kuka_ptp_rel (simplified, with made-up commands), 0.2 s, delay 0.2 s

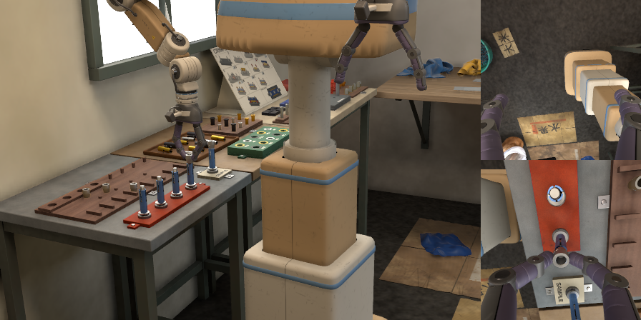R joints -20 75 -81 123 17 -47 167, -19 -382 98, 1 -1 -100, -4 -100 1, 15, tips 0 -16 146, 0 16 147. L joints 117 48 -102 133 -84 19 -96, 294 285 415, 0 0 -100, 0 -100 0, 126, tips 0 75 146, 0 -74 147. Torso joints 731. Base. Camera 1383 713 641, -79 -53 -30, -54 84 -3

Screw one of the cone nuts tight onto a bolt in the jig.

R: GRIP(22.3)
R: SET_thumb({thumb_x 0.0, thumb_y -4.4, thumb_z 0.5})
R: SET_index({index_x 0.0, index_y 4.7, index_z 0.6})
